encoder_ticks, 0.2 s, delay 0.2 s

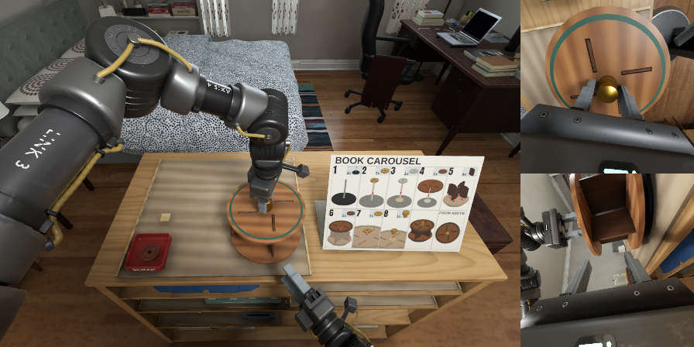R joints 12 33 -88 110 44 0 -72, 378 -25 120, 73 68 1, 1 0 -100, 60. L joints 101 0 -124 84 -57 15 -109, 544 48 184, 0 0 -100, -97 23 0, 42. Torso joints 929. Camera 129 10 735, 68 9 -73, 13 -99 0
2190,2420,1046,3296,2549,2045,1225,60,3199,2050,638,3001,1396,2215,808,42,929

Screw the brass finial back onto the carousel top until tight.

2190,2420,1046,3296,2548,2045,1225,60,3134,2081,763,2974,1272,2148,1427,42,929
